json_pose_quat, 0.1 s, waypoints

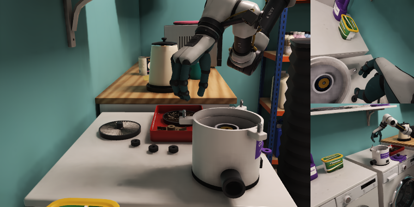R 513 -414 192, 0 0 -100, 82 -57 0, 34, tips 15 22 124, 24 71 125, 7 71 125, -10 40 66, -21 39 59. Base. Camera 1133 -267 354, -89 -35 -28, -36 93 -3
{"arm": {"position": [0.513, -0.414, 0.192], "rotation": [0.000, 0.885, 0.466, 0.002], "gripper": 0.034, "thumb": [0.015, 0.022, 0.124], "index": [0.024, 0.071, 0.125], "middle": [0.007, 0.071, 0.125], "ring": [-0.010, 0.040, 0.066], "little": [-0.021, 0.039, 0.059]}, "base": [0.000, 0.000, 0.000]}

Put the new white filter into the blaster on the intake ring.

{"arm": {"position": [0.479, -0.513, 0.178], "rotation": [0.000, 0.885, 0.466, 0.001], "gripper": 0.035, "thumb": [0.015, 0.021, 0.125], "index": [0.024, 0.072, 0.125], "little": [-0.021, 0.039, 0.060]}, "base": [0.001, 0.000, 0.000]}
